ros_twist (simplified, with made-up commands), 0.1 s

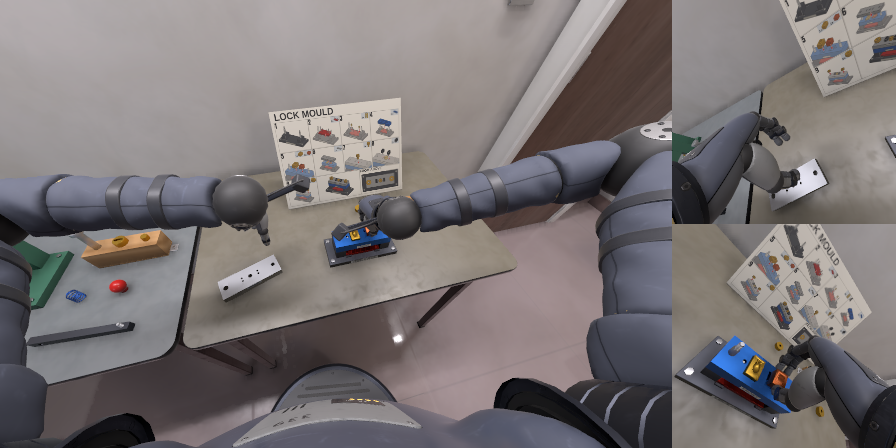R 493 -122 99, 14 -13 -98, 98 17 12, 21, tips 15 28 124, 24 64 125, 6 64 126, -10 42 56, -22 42 51. L 461 148 144, 0 0 -100, -88 -48 0, 47, tips 15 -16 124, 24 -77 126, 7 -78 126, -10 -40 66, -22 -39 60. Camera 127 -5 566, 63 -5 -77, -7 -100 0

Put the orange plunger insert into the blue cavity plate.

right_twist: {linear: {x: 0.000, y: 0.000, z: 0.000}, angular: {x: 0.00, y: -0.04, z: 0.04}}
right_gripper: {position: 0.006}
right_thumb: {thumb_x: 0.000, thumb_y: 0.000, thumb_z: 0.000}
right_index: {index_x: 0.000, index_y: 0.000, index_z: 0.000}
right_middle: {middle_x: 0.000, middle_y: 0.000, middle_z: 0.000}
right_ring: {ring_x: 0.000, ring_y: 0.000, ring_z: 0.000}
right_little: {little_x: 0.000, little_y: 0.000, little_z: 0.000}
left_twist: {linear: {x: 0.000, y: 0.000, z: 0.000}, angular: {x: 0.00, y: 0.00, z: 0.00}}
left_gripper: {position: 0.050}
left_thumb: {thumb_x: 0.000, thumb_y: 0.040, thumb_z: 0.000}
left_index: {index_x: 0.000, index_y: -0.040, index_z: 0.000}
left_middle: {middle_x: 0.000, middle_y: -0.032, middle_z: 0.001}
left_ring: {ring_x: 0.000, ring_y: 0.000, ring_z: 0.000}
left_little: {little_x: 0.000, little_y: 0.000, little_z: 0.000}
